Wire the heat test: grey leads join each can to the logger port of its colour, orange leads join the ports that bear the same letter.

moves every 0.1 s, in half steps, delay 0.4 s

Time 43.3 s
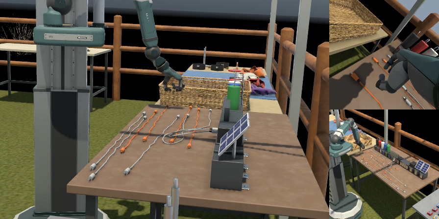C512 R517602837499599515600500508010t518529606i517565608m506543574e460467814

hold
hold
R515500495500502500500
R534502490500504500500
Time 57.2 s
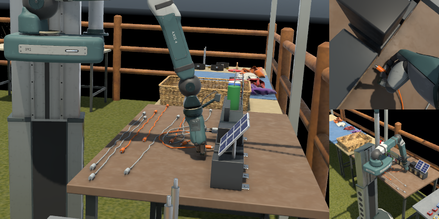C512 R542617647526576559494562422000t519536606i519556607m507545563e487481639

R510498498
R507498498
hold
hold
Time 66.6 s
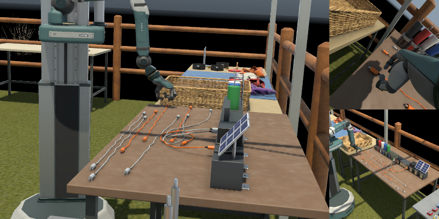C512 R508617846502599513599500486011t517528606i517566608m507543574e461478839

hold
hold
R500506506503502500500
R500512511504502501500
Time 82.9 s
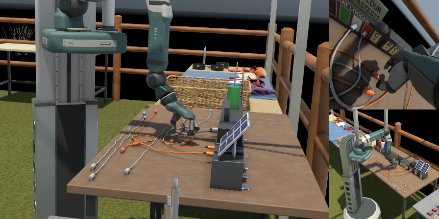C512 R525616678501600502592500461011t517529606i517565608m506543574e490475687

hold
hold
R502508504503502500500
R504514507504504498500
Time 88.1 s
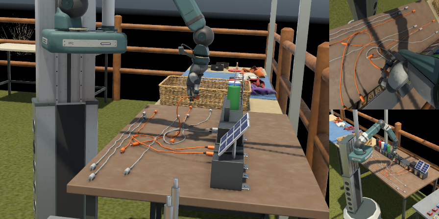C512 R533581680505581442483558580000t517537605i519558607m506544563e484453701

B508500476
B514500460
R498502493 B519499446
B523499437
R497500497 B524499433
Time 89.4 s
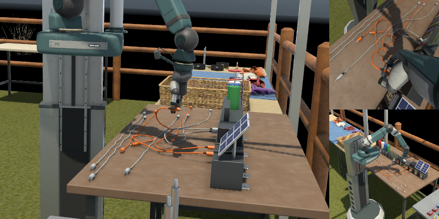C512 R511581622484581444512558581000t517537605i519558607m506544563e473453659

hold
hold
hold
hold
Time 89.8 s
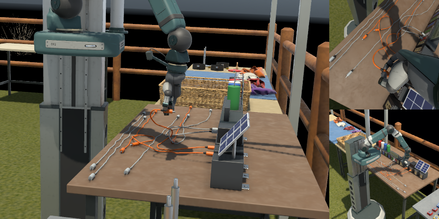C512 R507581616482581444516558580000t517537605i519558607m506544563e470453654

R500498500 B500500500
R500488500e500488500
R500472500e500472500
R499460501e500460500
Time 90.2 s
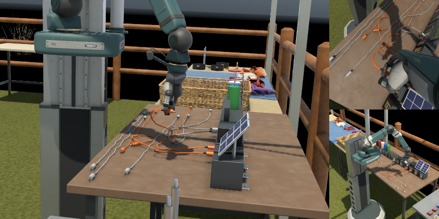C512 R507581616482581444515558580000t517537605i519558607m506544563e471453654

R499460501e501460499
R499470499e501470499
R499486499
hold
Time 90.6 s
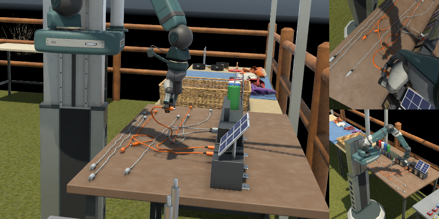C512 R508578616482581444515558580000t517537605i519558607m506544563e471450654

hold
hold
hold
R507514496
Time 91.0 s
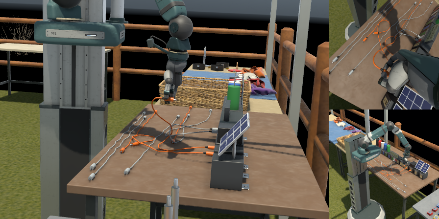C512 R507571616482581444515558580000t517537605i519558607m506544563e471444654

R515532492
R522548488
R526560484
R530574479
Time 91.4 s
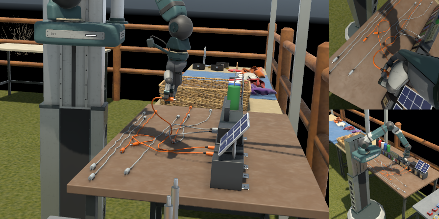C512 R507571616482581444515558580000t517537605i519558607m506544563e470444654

R536586476500498500500
R543596474
R546600471
R550600473499498499500
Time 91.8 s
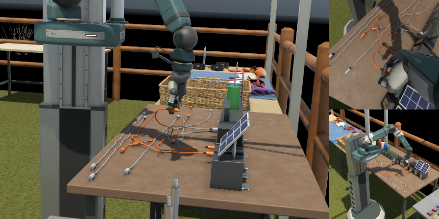C512 R512581613482581445515558580000t517537605i519558607m506544563e475454651

R553592473
R552568480499496499500
R546542486
R535520492499496499500
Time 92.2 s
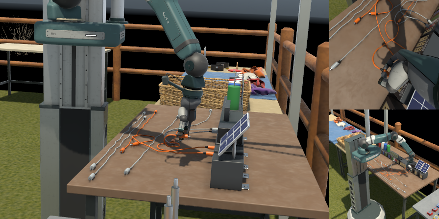C512 R521602608481581445514558580000t517537605i519558607m506544563e481478648

R523508496
R514502497
R507502498
hold
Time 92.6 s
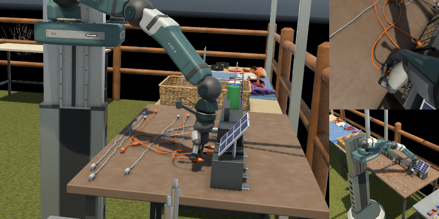C512 R532617603482581445513558581000t517537605i519558607m506544563e481507650

R501500499
hold
R500500500
R501500499499500499500
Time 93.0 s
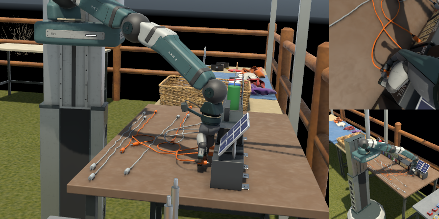C512 R535618603483581444512558581000t517537605i519558607m506544563e479517652

R507498498496502493500
R510496498493506490500
R508494500496506493500
R506498500
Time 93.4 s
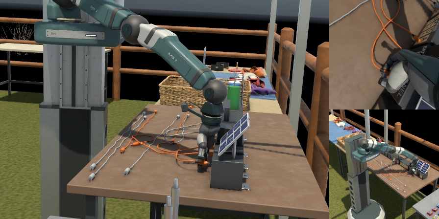C512 R536618603484581444512558581000t517537605i519558607m506544563e479518652

R507500498
R507500498499498499500
R510500498497496494500
R511500497496494493500
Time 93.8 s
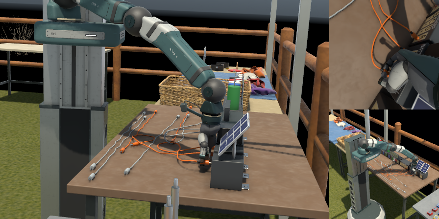C512 R537618602486580442518560578000t517537605i519558607m506544563e481511651

R510498498
hold
R507498498
hold
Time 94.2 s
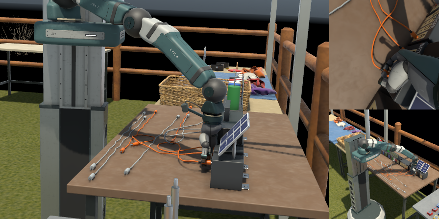C512 R539618602488580441518560578000t517537605i519558607m506544563e481512651

hold
R507498498499500499500
R510496498497498497500
R513494498497496494500
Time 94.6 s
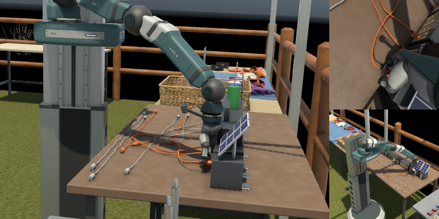C512 R539618602490579440517561577000t518537605i519557607m506544563e481510651

R517492497494494492500
R518492495493492490500
R520490494491490489500
R521490495488488486500
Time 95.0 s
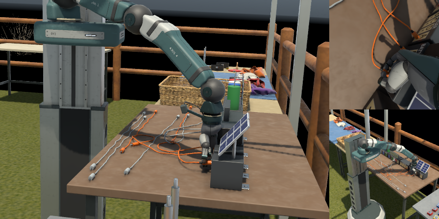C512 R540618602492579439517561577000t518537605i519557607m506544563e482509651

R517490497487488485500
R518488495490490488500
hold
hold
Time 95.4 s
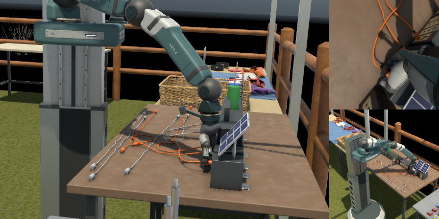C512 R541618602501576435516564575000t519537605i519558607m506544563e483503651

R507496498t502518489i504481487
R500500500t501509496i502490495
R499500501500500500500t500499500i501500500
R499498504t500498500i499502500
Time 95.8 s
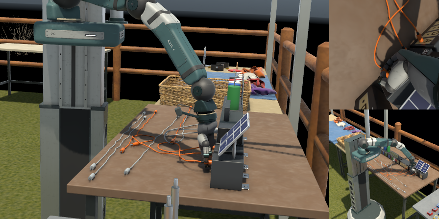C512 R542617602510572431516567572000t519537605i519558607m506544563e484497651

R493488513t500496500i498504499
R485472525500498500500t500494500i499506499m500499504
R471456534t499495501i499505500m500499507
R459448541500502500500m500499507
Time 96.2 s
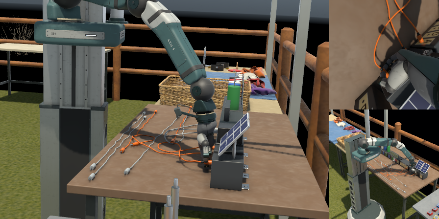C512 R542617602511571431516568572001t519536605i520558608m506544563e484496651

R442450553503520494500m500500506
R432458568504538487500m500500504
R434474583508548483500m500500503
R441492593509552481500
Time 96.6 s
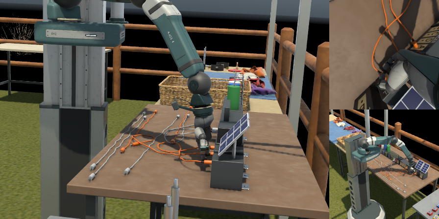C512 R538611607512571431516568572009t518530605i518564607m506543567e484485651

R449500592512552478500
R455502587513552477500
R456502582515550478500
R458502581518550478500
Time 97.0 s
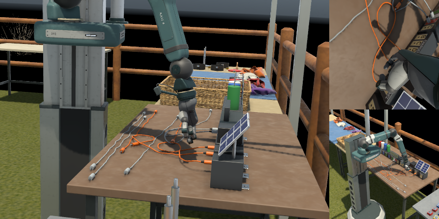C512 R525603621502573431538563568010t518529606i518565608m506543573e483466656

R458502581519550477500
R458500581520548475500
R456500582522546477500
R458502584525546476500
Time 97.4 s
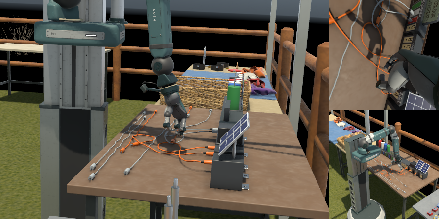C512 R513603640489580441571548551010t518529606i518565608m506543574e484460662

R473504584529544475500
R487508584530540476500
R483526583530534479500
R474542577526528481500
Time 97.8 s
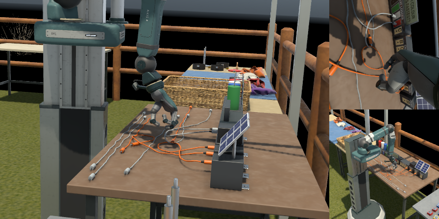C512 R504603658486590459593527527010t518529606i518565608m506543574e487459668

R471542552518518487500
R473534526511510494500
R472530512506506497500
R471530508
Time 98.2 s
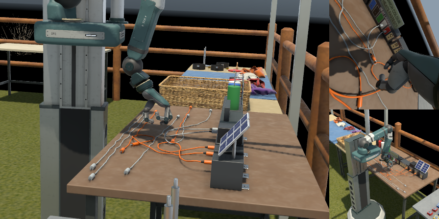C512 R499606677493598483600507501010t518529606i518565608m506543574e492466677

R475526507
R485520505
R493514502
R497510500
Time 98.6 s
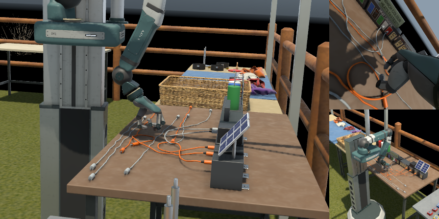C512 R493614684499600493600501491010t518529606i518565608m506543574e495479681

hold
hold
hold
R508486497500502500500t500499500i500501500
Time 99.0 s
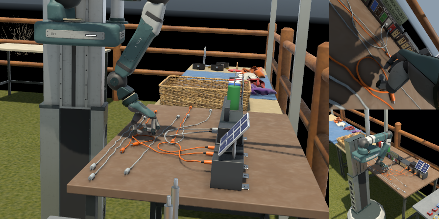C512 R489619685499600493600501491010t518529606i518565608m506543574e496486681

R519472491501504499500
R530464471503512500500
R536464449503518500500
R540468422504526498500
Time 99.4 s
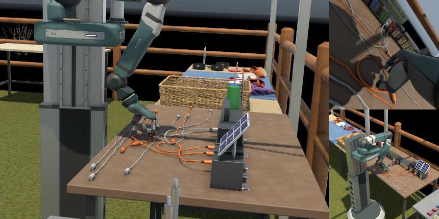C512 R489620685499600493600501491010t518529606i518565608m506543574e496486681

R535474401504534498500
R513478386506542497500
R487478382507546496500
R458478387507546496500
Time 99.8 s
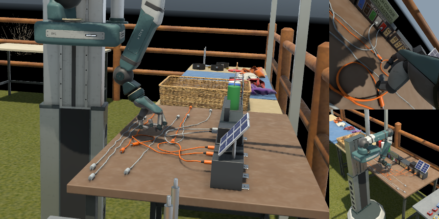C512 R496612678499600495598500481012t518528606i518566608m506543574e494476677

R430478399506546497500
R408480425504544496500
R402480450504540496500
R431486460503530497500
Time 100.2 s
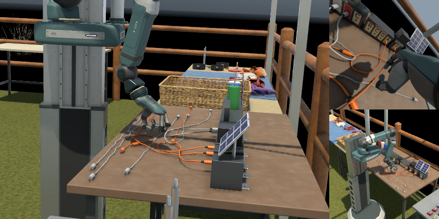C512 R498607654500600501587500451012t518528606i518566608m506543574e486468659

R468492462501518499500
R488496475500508500500
R495498490
hold
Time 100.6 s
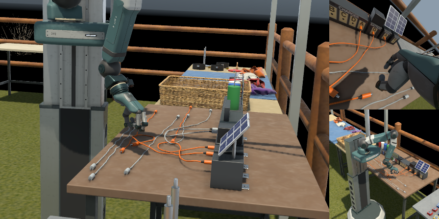C512 R480603640504600504567500426012t518528606i518566608m506543574e473465642

hold
B499500500
B491500500
B477500500
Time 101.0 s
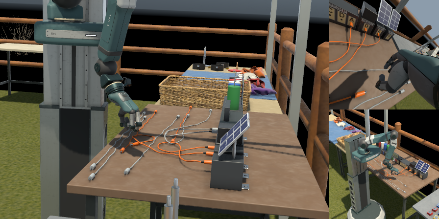C512 R478602635505600504563500422012t518528606i518566608m506543574e469464638

B462500500
B451500500
B446500500
B449500500
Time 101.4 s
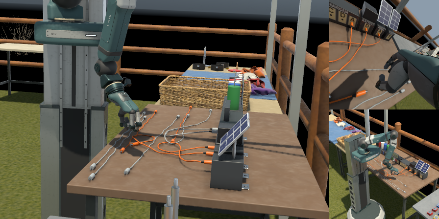C512 R478602637505600504563500422012t518528606i518566608m506543574e469464640

B456500500
B468500500
B484500500
hold
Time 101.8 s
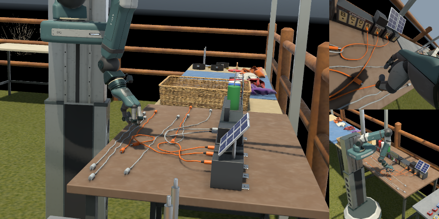C512 R478602660505600504563500422012t518528606i518566608m506543574e469464659

hold
hold
hold
hold
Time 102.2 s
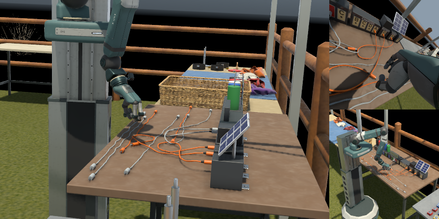C512 R478602671505600504563500422012t518528606i518566608m506543574e469464674

hold
R501516496
R504532496500498500500
R507546496499498501500
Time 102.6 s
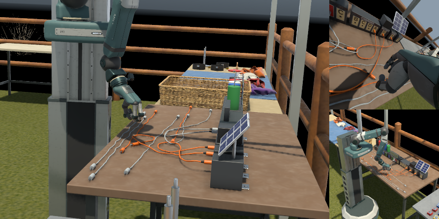C512 R478602671505600504563500422012t518528606i518566608m506543574e469464673

R508556491499496501500
R507554493
R505544494499498501500
R504530496
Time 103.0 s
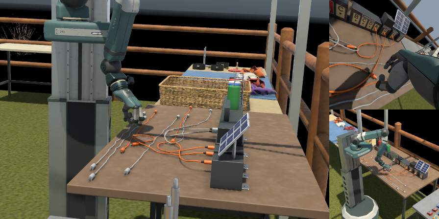C512 R479607670504600504564500423012t518528606i518566608m506543574e470467673

R503520497
R501512499
hold
R500502500
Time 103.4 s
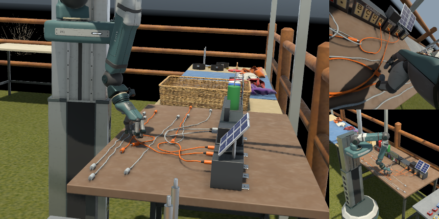C512 R480617668503600503565500424012t518528606i518566608m506543574e471478671

hold
hold
hold
R499508501
